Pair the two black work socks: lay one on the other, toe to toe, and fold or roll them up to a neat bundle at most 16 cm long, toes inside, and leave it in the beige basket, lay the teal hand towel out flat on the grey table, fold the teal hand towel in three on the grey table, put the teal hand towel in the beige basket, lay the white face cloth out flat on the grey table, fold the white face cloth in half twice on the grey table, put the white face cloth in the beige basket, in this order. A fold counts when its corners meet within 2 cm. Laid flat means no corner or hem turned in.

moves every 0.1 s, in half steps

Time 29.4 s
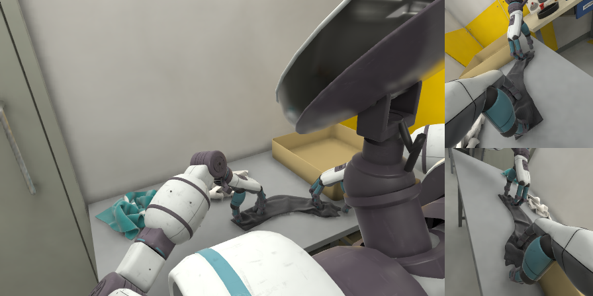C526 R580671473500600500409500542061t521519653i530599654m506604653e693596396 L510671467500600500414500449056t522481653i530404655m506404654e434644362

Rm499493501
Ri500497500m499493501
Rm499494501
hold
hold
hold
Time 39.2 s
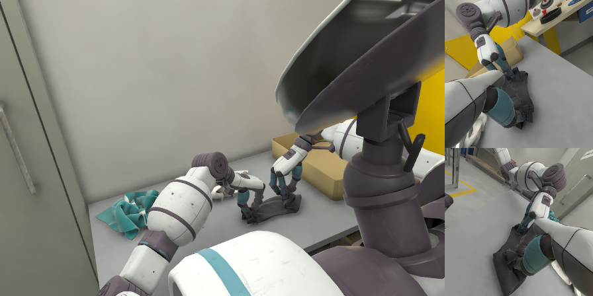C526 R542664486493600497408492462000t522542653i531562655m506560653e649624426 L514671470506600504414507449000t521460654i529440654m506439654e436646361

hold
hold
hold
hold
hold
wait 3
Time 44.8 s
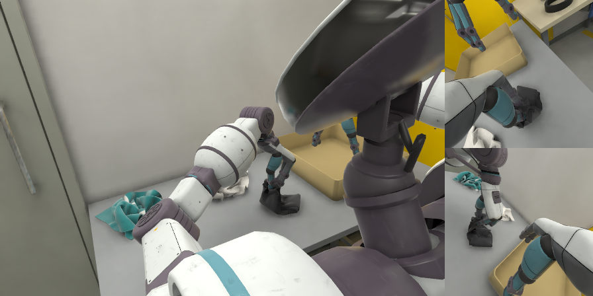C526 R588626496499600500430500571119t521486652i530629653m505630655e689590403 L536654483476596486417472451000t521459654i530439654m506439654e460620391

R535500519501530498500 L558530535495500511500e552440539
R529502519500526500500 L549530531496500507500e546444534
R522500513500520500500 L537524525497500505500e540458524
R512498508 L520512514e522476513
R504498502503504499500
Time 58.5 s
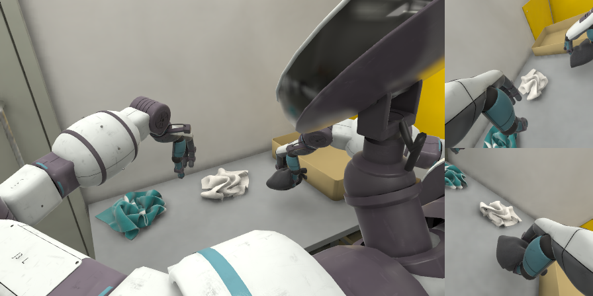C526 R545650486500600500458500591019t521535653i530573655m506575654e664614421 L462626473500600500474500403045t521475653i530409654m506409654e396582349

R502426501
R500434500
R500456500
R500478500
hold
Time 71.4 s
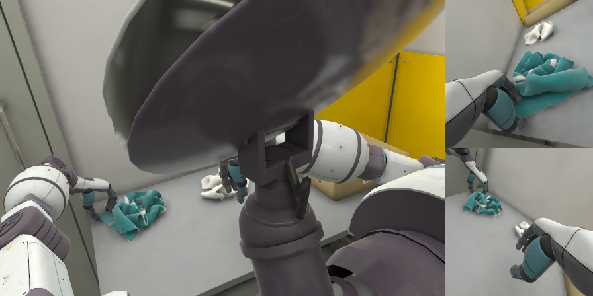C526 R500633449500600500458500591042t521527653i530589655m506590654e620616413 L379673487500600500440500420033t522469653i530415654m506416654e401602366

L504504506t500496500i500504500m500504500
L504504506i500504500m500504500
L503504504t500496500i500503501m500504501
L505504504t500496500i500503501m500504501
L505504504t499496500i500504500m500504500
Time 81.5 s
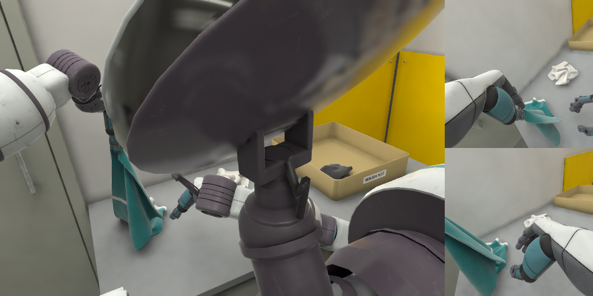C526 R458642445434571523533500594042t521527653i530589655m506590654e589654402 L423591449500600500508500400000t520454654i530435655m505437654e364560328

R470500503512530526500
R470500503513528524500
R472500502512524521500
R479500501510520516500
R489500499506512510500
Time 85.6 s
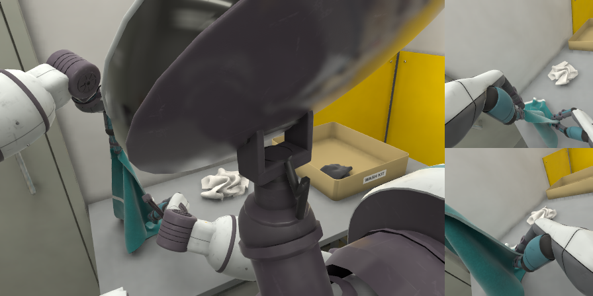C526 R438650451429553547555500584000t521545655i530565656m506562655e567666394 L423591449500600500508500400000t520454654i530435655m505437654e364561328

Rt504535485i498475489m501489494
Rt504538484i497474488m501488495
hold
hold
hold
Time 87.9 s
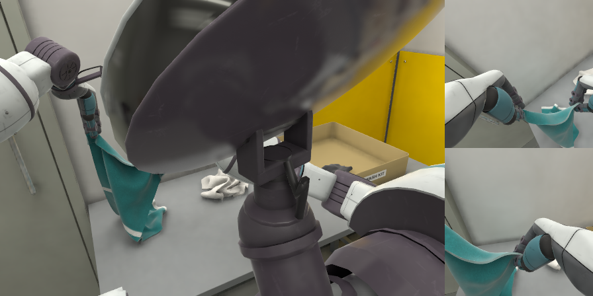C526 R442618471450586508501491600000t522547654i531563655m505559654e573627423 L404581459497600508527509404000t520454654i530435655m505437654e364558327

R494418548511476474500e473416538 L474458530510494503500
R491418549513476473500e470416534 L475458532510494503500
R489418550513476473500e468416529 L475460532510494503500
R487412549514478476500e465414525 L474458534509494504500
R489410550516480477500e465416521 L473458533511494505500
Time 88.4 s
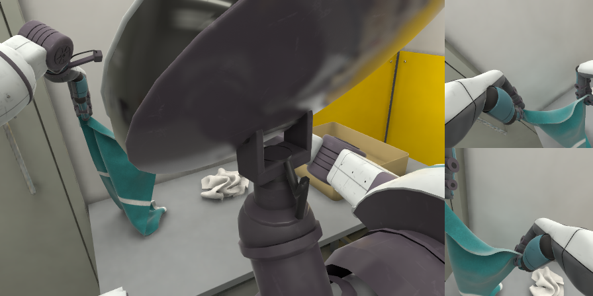C526 R441597484470595510478483596000t522548654i531563655m505559654e565606431 L397571468495599515532516407000t520454654i530435655m505437654e367554331

R489410550518480477500e467418517 L476460535512496503500
R489410550517480479500 L476458535510496503500
R490406553516480481500 L473458536509494504500
R491404556517482484500 L472456540509494504500e519478520
R490400557514488489500 L471454541e523474525
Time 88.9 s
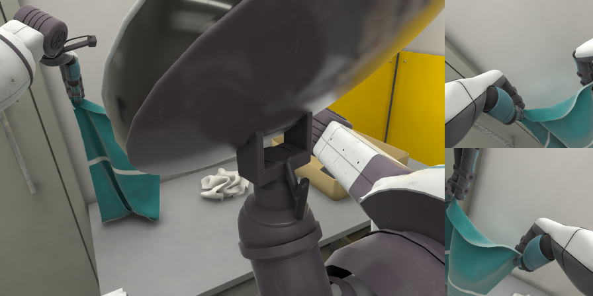C526 R439573498485597519459476588000t522548654i531563655m505559654e556585434 L391560478491597522535524409000t520454654i530435655m505437654e371550336

R492400558510494494500 L469450541504498502500
R492400558506496496500 L472452540504498502500
R492404556505498498500 L470454539
R494418548505498498500e460430491 L474462534
R495436538e471444490 L481470526
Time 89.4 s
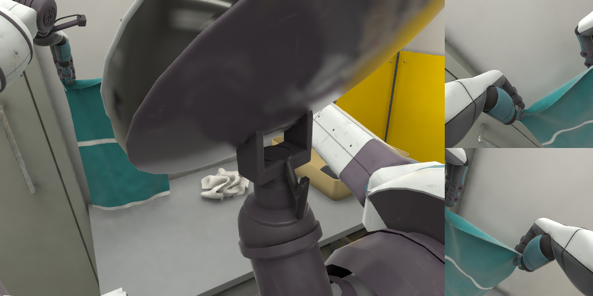C526 R437550511488597522455475586000t522548654i531563655m505559654e544566433 L384549487491597523536525410000t520454654i530435655m505437654e379545344

R498466521 L489484513
R498490508502500501500
R501502503
L500502500502500501500
L500500500
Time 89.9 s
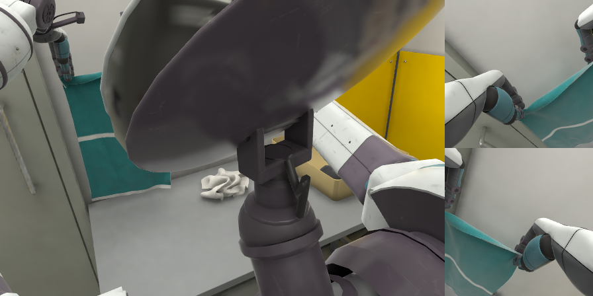C526 R437547513488597523455474585000t522548654i531563655m505559654e542562432 L383547488490597524536526410000t520454654i530435655m505437654e380543345

hold
hold
L500500500
hold
hold
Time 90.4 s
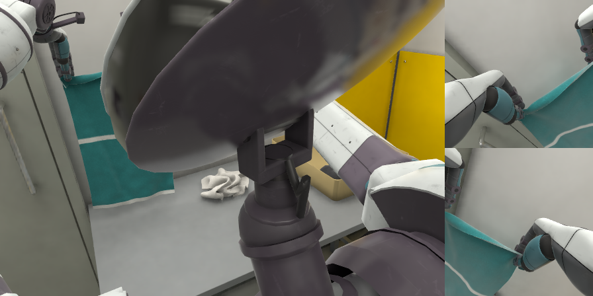C526 R437547513488597523455474585000t522548654i531563655m505559654e542562432 L383547488490597524536526410000t520454654i530435655m505437654e380544345

hold
hold
hold
hold
hold
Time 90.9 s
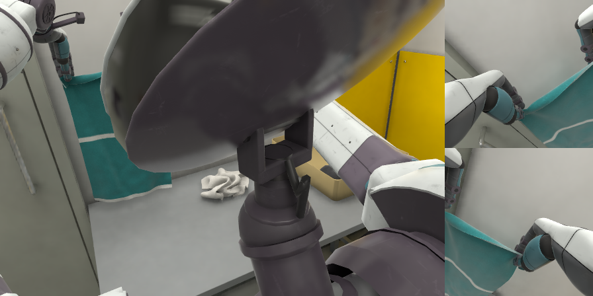C526 R437547513488597523455474585000t522548654i531563655m505559654e542562432 L383547488490597524536526410000t520454654i530435655m505437654e380544345

hold
hold
hold
hold
hold
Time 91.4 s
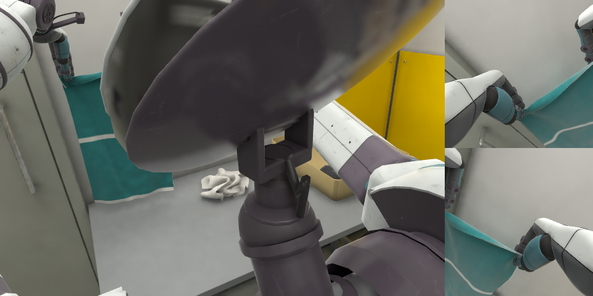C526 R437547513488597523455474585000t522548654i531563655m505559654e542562432 L383547488490597524536526410000t520454654i530435655m505437654e380544345

hold
hold
hold
hold
hold
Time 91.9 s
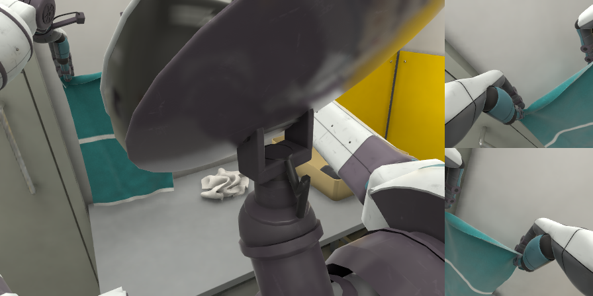C526 R437547513488597523455474585000t522548654i531563655m505559654e542562432 L383547488490597524536526410000t520454654i530435655m505437654e380544345

hold
hold
hold
hold
hold
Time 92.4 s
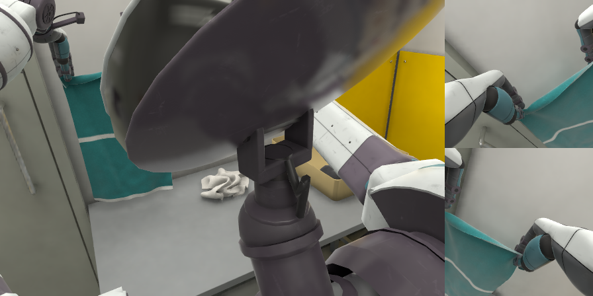C526 R437547513488597523455474585000t522548654i531563655m505559654e542562432 L383547488490597524536526410000t520454654i530435655m505437654e380544345

hold
hold
hold
hold
hold
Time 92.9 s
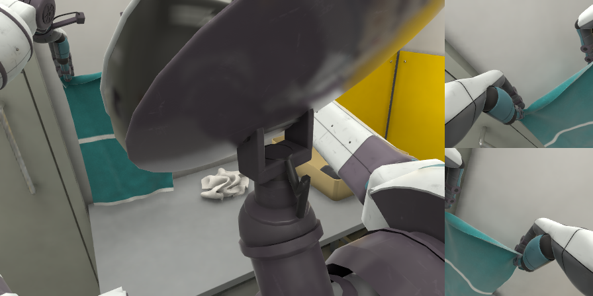C526 R437547513488597523455474585000t522548654i531563655m505559654e542562432 L383547488490597524536526410000t520454654i530435655m505437654e380544345

hold
hold
hold
hold
hold
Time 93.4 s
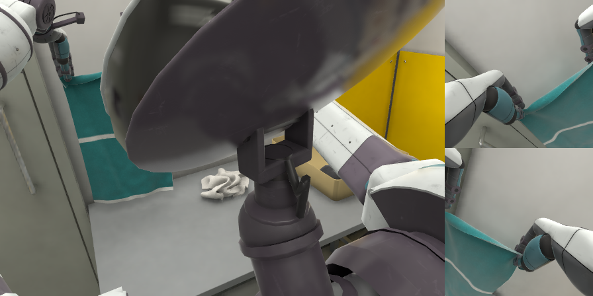C526 R437547513488597523455474585000t522548654i531563655m505559654e542562432 L383547488490597524536526410000t520454654i530435655m505437654e380544345

hold
hold
hold
hold
hold
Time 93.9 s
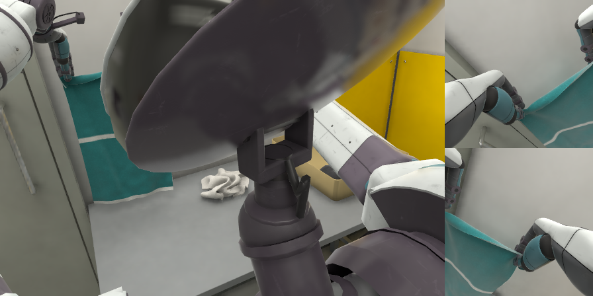C526 R437547513488597523455474585000t522548654i531563655m505559654e542562432 L383547488490597524536526410000t520454654i530435655m505437654e380544345

hold
hold
hold
hold
hold
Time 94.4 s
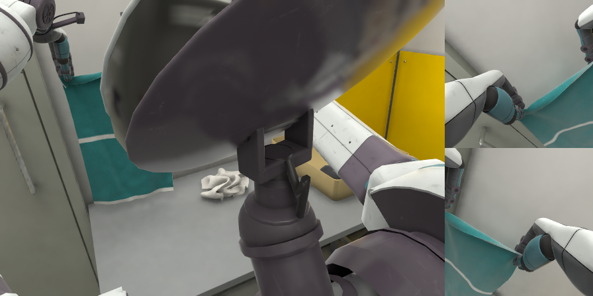C526 R437547513488597523455474585000t522548654i531563655m505559654e542562432 L383547488490597524536526410000t520454654i530435655m505437654e380544345

hold
hold
hold
R489506522 L489506522
R480514541 L480514541
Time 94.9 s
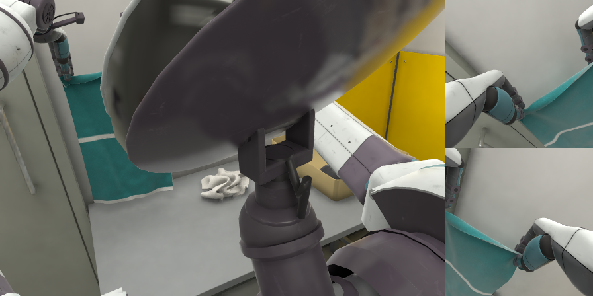C526 R436548515488597523455474585000t522548654i531563655m505559654e541562432 L382548490490597524536526410000t520454654i530435655m505437654e381544346

R477536542 L480536546
R485554526 L489556528
R508564484 L507562486e467530473
R526558442e571564519 L528558443e440530441
R541554416e587566518 L537552416e432528425
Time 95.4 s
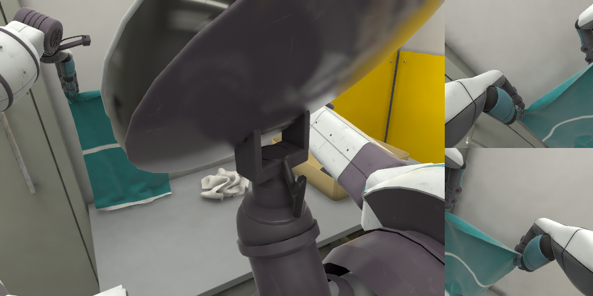C526 R437562514488596523455474585000t522548654i531563655m505559654e544571433 L383562489490597524536526410000t520454654i530435655m505437654e378550345

R542550409e581558513 L541550411e436528426
R540558415e573558507 L540556415e447528432
R536564422e565554503 L537564420e454530435
R535568424e563552499 L535568424e460528440
R536568422 L535568424e463530444
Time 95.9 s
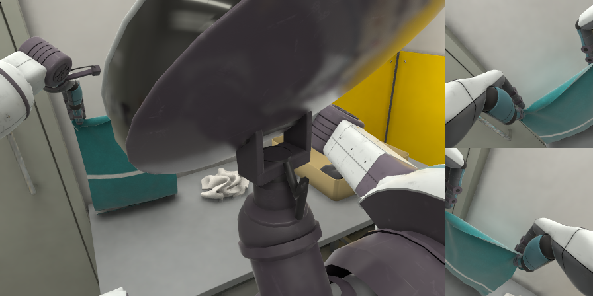C526 R445575495487596524455473585000t522548654i531563655m505559654e563585435 L391575470490596525536527410000t520454654i530435655m505437654e365557328

R536564422 L537566425498500499500e468528447
R538566423e529530496 L537568425e472528448
R537568425 L535568424e475528450
R534566425 L534568425e476524448
R535572424 L534572425
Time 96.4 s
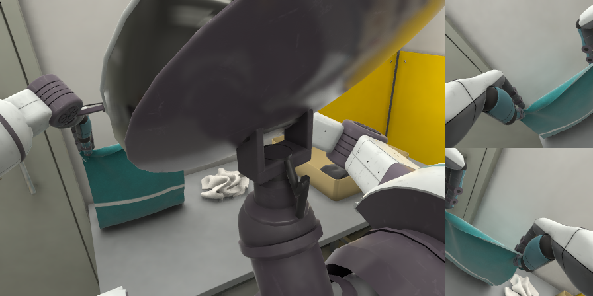C526 R455593474487596524455473585000t522548654i531563655m505559654e577597432 L401594449490596525536527411000t520454654i530435655m505437654e357564314

R535572424 L534574425
R535570428 L532570429
R532576429 L532576431
R533580434e544540479 L531578433e488528461
R530580434t504535484e542538478 L532580435e489526463
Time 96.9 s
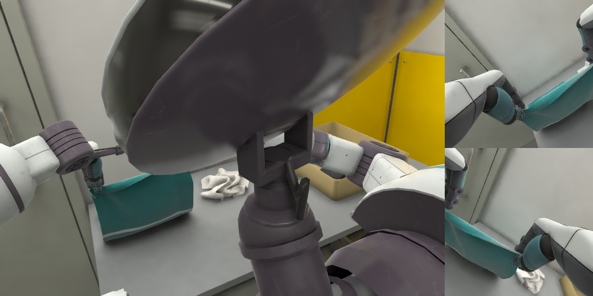C526 R463612456487596524455473585000t522548654i531563655m505559654e589609428 L409612431490596525536527410000t520454654i530435655m505437654e353573303

R532578435e542538478 L529580436e492528467
R530582434e538542476 L529584436e493534470
R528582438e539542475 L526584442494500499500e494532475
R526586442e536542471 L526584446490500497500e495530482
R526588446e536542471 L525590450487498496500e498530486
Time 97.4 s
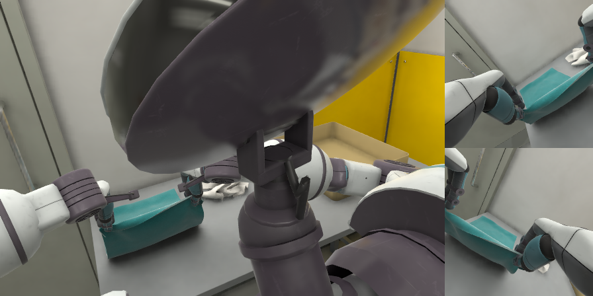C526 R470633440488596524455473585000t522548654i531563655m505559654e599619421 L417633416492597521536522409000t520454654i530435655m505437654e351581295

R526590448500500500500e536542468 L525590450487498494500e499532488
R524590447e534544468 L524590451486500493500e501530489
R523592449e535544466 L521590452483500494500e499530493
R521592452502500501500e533542465 L518594458479500492500e502528501
R519592456e532542462 L518594464474500489500e502524510
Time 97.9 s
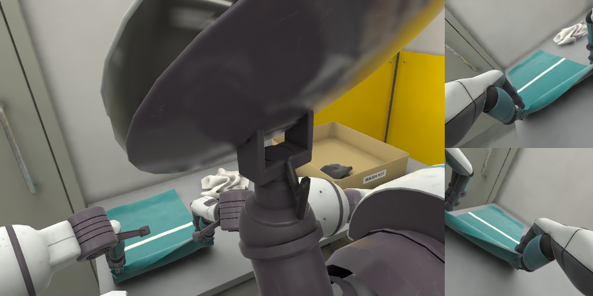C526 R476654429487596525455472585000t522548654i531563655m505559654e607630413 L422654404496600508537509408000t520454654i530435655m505437654e351589293

R518582464504500502500e527536467 L515580474469500487500
R513562473 L511562481465500485500
R509536482504500502500 L505534489469500487500
R504514491 L502512496476500490500
L500498500487500494500
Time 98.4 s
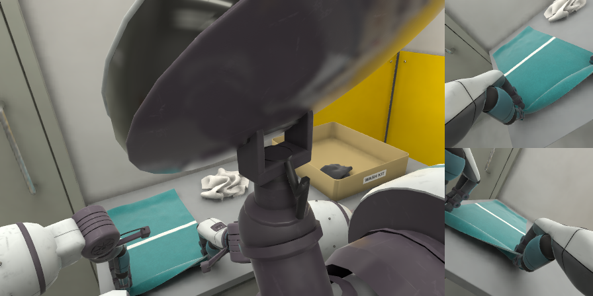C526 R479668423486595528456469584000t522548654i531563655m505559654e612637407 L425668399507598482537480409000t520454654i530435655m505437654e353591298

hold
hold
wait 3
R501500498t504533485i497477489m502493495 L501500498t505465485i498522490m502509495
R503500495t502515493i498493496m501506499 L502500496t503483493i499507496m501497499
R503500495t500489499i499516501m501517501 L503500495t501508499i499485500m501486500
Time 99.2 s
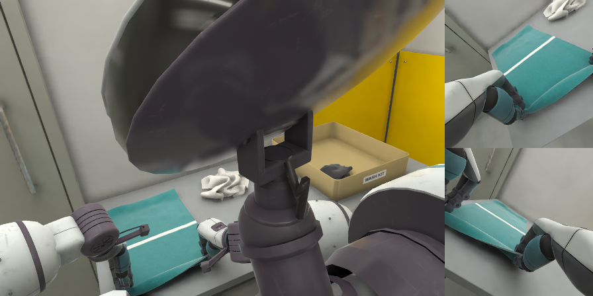C526 R479668422486595527456469584000t522549653i531565655m506561653e612637407 L425667398508598481537479409000t521454654i533435655m505436654e353591299

R503500495t500477500i499523500m500528501 L503500495t500520499i499475499m500480500
R502500496t501474501i499526499m500526501 L503500495t501524500i499475499m501475500
R503500495t500482500i500517498 Lt500518500m500483500
Rt500494500i500507499 L502500496t500506500i499495500m500492500
R502500496i500501500m500501500 L503500495
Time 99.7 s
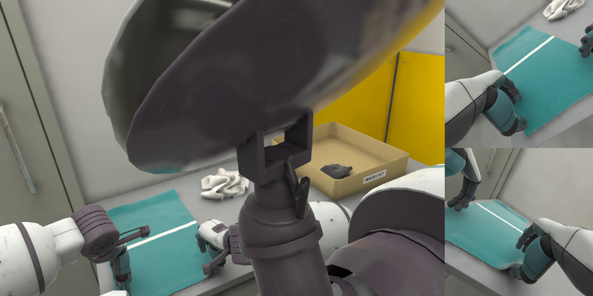C526 R479668421486595527456469584047t522524653i530591654m506591654e613637406 L425667397508598481537479409047t521476653i530408654m506408654e353591298

R502500496t500501500 L503500495
R503500495 L503500495
R504496493498500499500 L504496493502500501500
R504490493493500496500 L504490491505500503500
R502474496484500492500 L504476491511500505500
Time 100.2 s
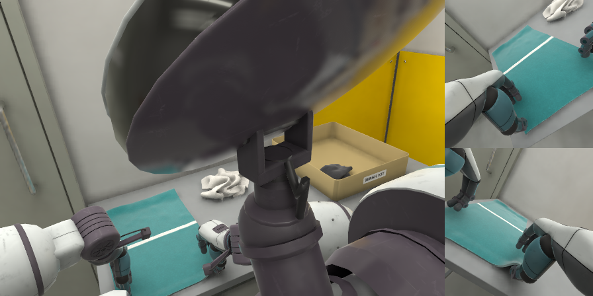C526 R480667420487596525456471585045t522525653i530591654m506591654e613637406 L426667395507598483537481409045t521475653i530409654m506409654e352591297

R500462500476500486500 L503464490516500508500e493486479
R499454502469500482500e465462541 L503456488521500508500e493484474
R497452501469500482500e463462540 L503454490522500509500
R498458504475504488500e464472529 L502460496516496508500
R497470505486510493500 L499472502509490504500
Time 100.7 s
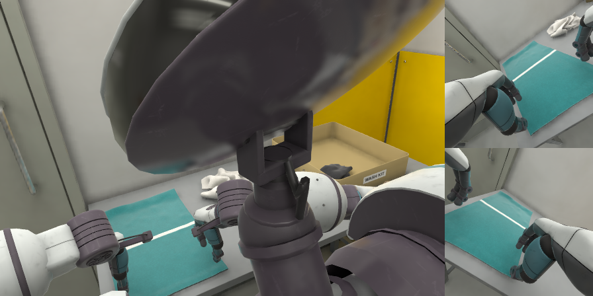C526 R480658419497600505454495589045t522525653i530591654m506591654e605629414 L426657394501600498538497407045t521475653i530409654m506409654e351588291

R497486505493508496500 L500488504
hold
hold
hold
R490502520 L490502520
